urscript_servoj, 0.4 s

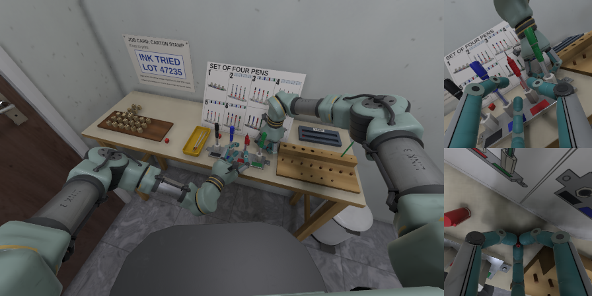R joints 86 26 -114 63 -103 77 -57, 610 -232 2, 0 0 -100, -34 -94 0, 6, tips 0 -10 132, 10 6 132, -10 6 132. L joints 67 14 -122 102 -20 -85 -125, 535 -92 84, 82 -57 0, -57 -82 0, 36, tips 0 26 146, 23 -13 146, -23 -13 146. Torso joints 362. Base. Camera 106 -5 594, 66 -3 -75, -5 -100 0
servoj([1.5074, 0.4578, -1.9930, 1.0931, -1.7919, 1.3469, -0.9906]) # right
rq_move(244) # right
set_thumb([0.000, -0.010, 0.132]) # right
set_index([0.010, 0.006, 0.132]) # right
set_middle([-0.010, 0.006, 0.132]) # right
servoj([1.1721, 0.2446, -2.1241, 1.7804, -0.3519, -1.4753, -2.1852]) # left
rq_move(191) # left
set_thumb([0.000, 0.026, 0.146]) # left
set_index([0.023, -0.013, 0.146]) # left
set_middle([-0.023, -0.013, 0.146]) # left
set_torso([0.362])
set_base([0.000, 0.000, 0.0000])

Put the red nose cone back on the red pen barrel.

servoj([1.5438, 0.4696, -1.9956, 1.1216, -1.7893, 1.3743, -0.9914]) # right
rq_move(255) # right
set_thumb([0.000, -0.001, 0.126]) # right
set_index([-0.003, -0.002, 0.121]) # right
set_middle([0.003, -0.002, 0.122]) # right
set_index([0.022, -0.013, 0.146]) # left
set_middle([-0.022, -0.012, 0.146]) # left
set_base([0.000, 0.000, 0.0003])
